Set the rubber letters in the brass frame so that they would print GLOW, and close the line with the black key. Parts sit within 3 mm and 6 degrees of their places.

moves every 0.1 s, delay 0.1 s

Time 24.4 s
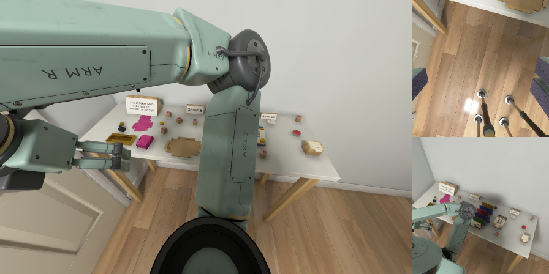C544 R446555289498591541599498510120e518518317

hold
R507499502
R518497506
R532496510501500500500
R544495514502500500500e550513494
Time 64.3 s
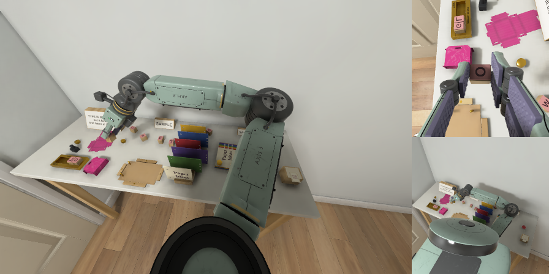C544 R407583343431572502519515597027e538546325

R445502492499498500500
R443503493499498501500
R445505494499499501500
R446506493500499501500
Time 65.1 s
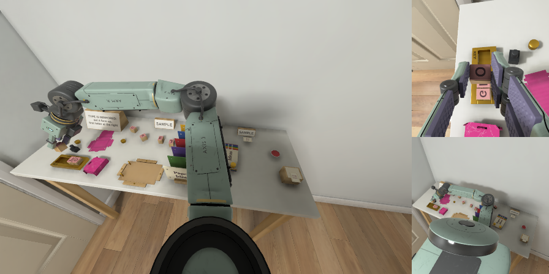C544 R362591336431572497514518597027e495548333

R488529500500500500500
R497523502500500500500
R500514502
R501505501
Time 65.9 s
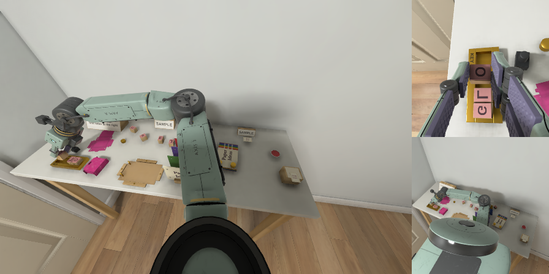C544 R359601336431572497514517598027e492553334

R501514500
R501511500
R501507500
R501504501
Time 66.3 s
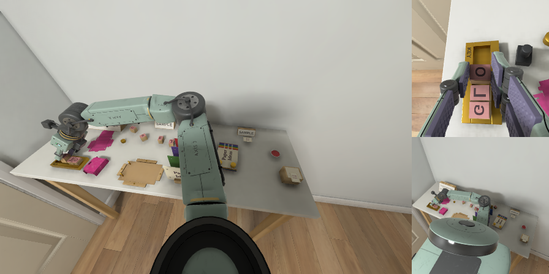C544 R359606336431572496513517598027e492555334

R501503501501500500500
R501503501503500500500
R500503499506500499500
R500504498509500499500
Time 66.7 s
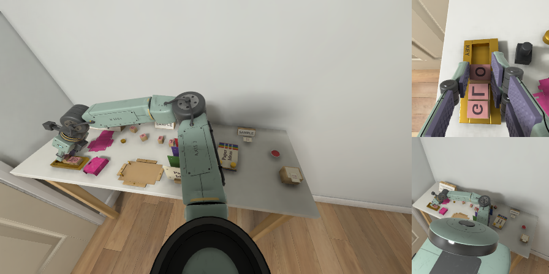C544 R360607336431572499513513598027e492554334

R501505497510500499500
R502505497509500499500
R501504498506500499500
R501503499
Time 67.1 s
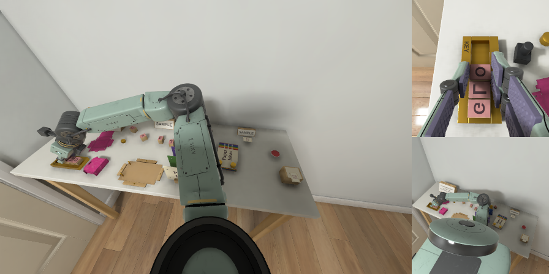C544 R360609335432573509513500599027e491548332

hold
hold
hold
R501501500500500499510
hold
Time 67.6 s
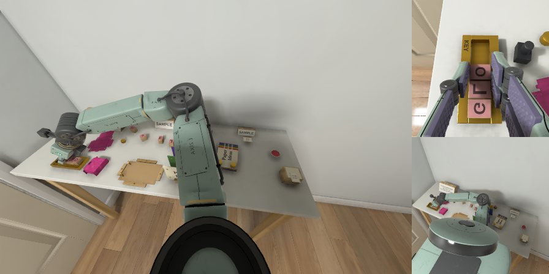C544 R360609335432573509513500599027e491548332

hold
hold
R499493499
R499482499
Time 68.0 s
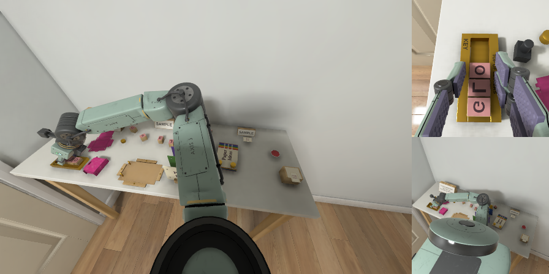C544 R360609335433573509513500599037e491547332

R502474501500496499511
R505472503500490498500
R508476505500485497500
R511483506500482497500
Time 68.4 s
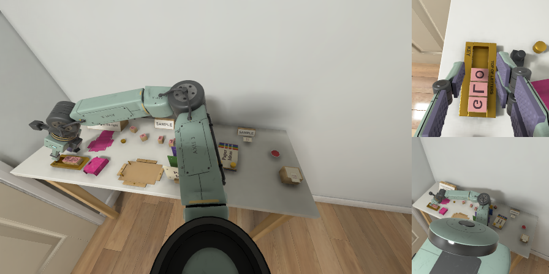C544 R361599336433575503504500600046e493548332

R514488508500480496500
R516492509500480496500
R516494509501480496500
R517496510501480496500
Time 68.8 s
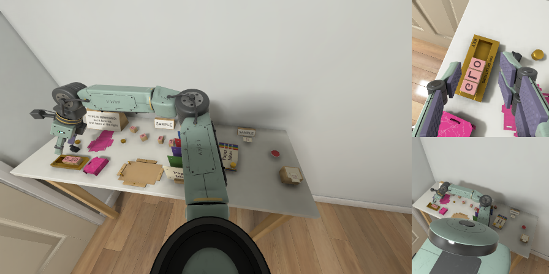C544 R368594339439578485476500597048e494555334

R517497510502480496500
R518498510502480496500
R518498510502480497500
R518499511502481497500
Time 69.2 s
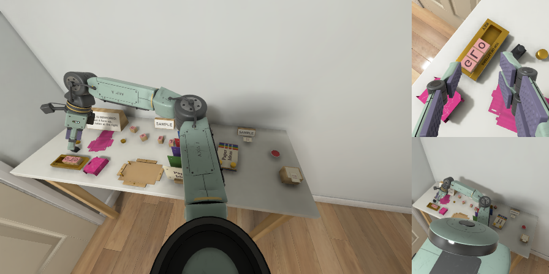C544 R375592343450582470449500586048e490558335

R518499511503481497500
R518499511503481496500
R518499510503480496500
R519500510503480497500
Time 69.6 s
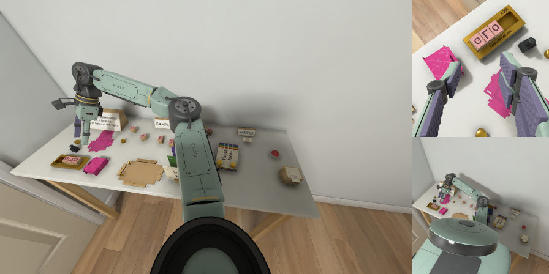C544 R383592348464585461427500568048e484558333

R519500510503481498500
R519500510504481498500
R520500509504480498500
R520501508504480498500
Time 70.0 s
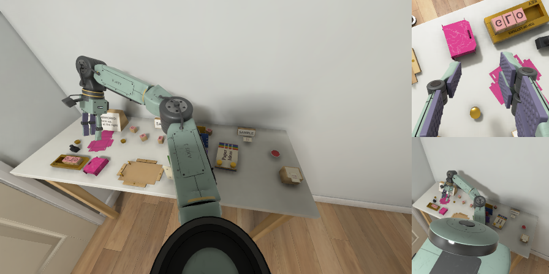C544 R391592352478588457410499544048e480557332

R520501509504481498500
R519500510504481498500
R519500510504481499500
R519501510504480499500e496490496
